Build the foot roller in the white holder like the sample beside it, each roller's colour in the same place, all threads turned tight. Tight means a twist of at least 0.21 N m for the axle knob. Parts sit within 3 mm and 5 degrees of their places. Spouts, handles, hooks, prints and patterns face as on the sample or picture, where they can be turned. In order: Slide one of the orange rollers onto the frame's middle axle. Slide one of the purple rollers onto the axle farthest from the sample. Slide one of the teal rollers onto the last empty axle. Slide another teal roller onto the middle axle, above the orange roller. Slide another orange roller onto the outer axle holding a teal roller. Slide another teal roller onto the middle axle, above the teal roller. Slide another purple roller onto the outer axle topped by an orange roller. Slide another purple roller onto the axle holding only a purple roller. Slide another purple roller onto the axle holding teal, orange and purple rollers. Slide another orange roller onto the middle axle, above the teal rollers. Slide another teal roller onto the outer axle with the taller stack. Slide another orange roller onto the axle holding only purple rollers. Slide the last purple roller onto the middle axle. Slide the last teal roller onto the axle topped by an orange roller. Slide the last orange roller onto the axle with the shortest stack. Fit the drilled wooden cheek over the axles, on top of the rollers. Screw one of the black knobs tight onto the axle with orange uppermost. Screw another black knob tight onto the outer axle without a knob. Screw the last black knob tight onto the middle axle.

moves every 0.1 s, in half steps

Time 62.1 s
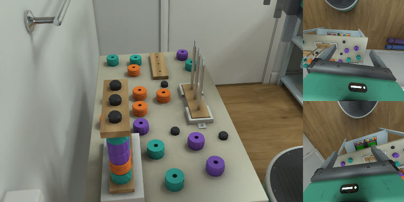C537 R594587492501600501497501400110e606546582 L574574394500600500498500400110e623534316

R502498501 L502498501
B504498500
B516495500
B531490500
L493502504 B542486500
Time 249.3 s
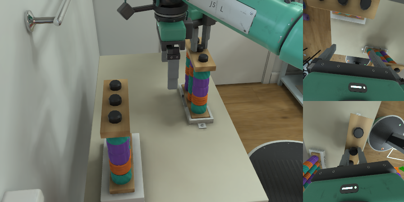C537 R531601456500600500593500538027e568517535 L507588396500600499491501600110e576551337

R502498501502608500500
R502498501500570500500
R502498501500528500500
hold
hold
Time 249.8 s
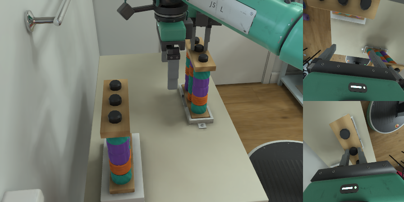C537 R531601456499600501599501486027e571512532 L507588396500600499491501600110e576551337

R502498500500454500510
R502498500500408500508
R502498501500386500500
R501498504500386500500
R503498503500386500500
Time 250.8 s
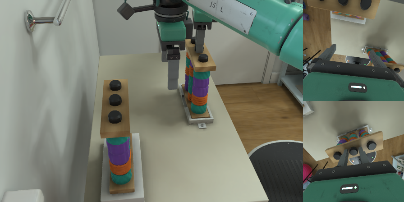C537 R531601455499600501507499600035e562529540 L507588396500600499491501600110e576551337

R502498501498386500500e487530507
R502500501500386500500
R502498501500386500500
R502500501500386500500
R502498501500386500500
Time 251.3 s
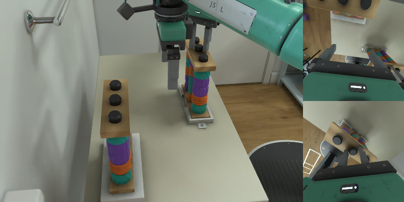C537 R531601455500600501413499549035e559536542 L507588396500600499491501600110e576551337

R503498503500386500500
R503498503500386500500e493524504
R500498502498386500500
R500498502500386500500
R500500502500386500500
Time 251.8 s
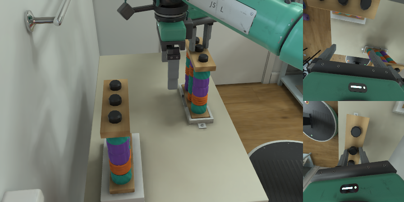C537 R531601455500600501412500452035e557543544 L507588396500600499491501600110e576551337

R502500501500386500500
R503498503500386500500e496516501
R502498501500386500500
R502498501500386502500
R502500501500386502500
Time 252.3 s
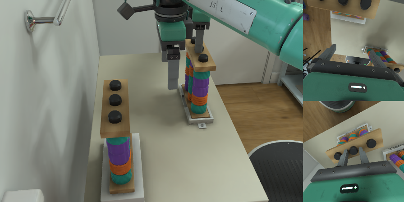C537 R531602455500600501496501400035e556548544 L507588396500600499491501600110e576551337

R502498501500386500500
R503498503500388500500
R500498502500392500500
R502498501500420500500e498510499
R502498501500460500465
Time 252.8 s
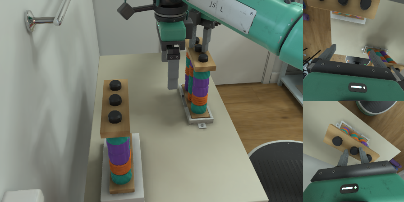C537 R531602455500600501578500437035e555553544 L507588396500600499491501600110e576551337

R502498501500524500500
R503498503500582500500
R501500504500612500500
R500500502500616500500e504482499
R500500502500616500500
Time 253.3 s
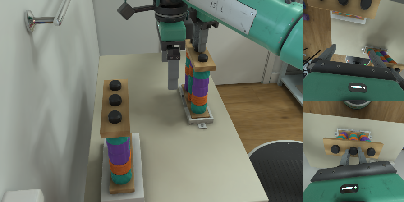C537 R531602455500600501535501407026e556550544 L507588396500600499491501600110e576551337

R500500502500616500500
R502500501498616500500
R502500501498618500500
R500498502498616500500e506478499
R500498502498616500500
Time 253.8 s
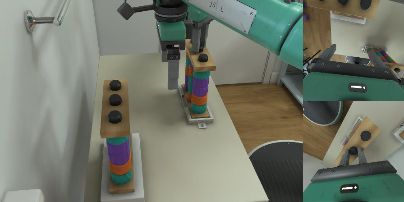C537 R531602455500600501437501422026e557545544 L507588396500600499491501600110e576551337

R500498502500616500500
R502500501500618500500
R502500501500618500500
R502500501500616500500e507474494
R502500501500616500500
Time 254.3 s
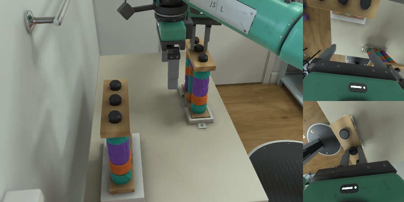C537 R531602455500600501403500525026e559539543 L507588396500600499491501600110e576551337

R502500501500616500500
R502500501500616500500
R500498502500614500500
R502500501500616500500e511470487
R502500501500616500500
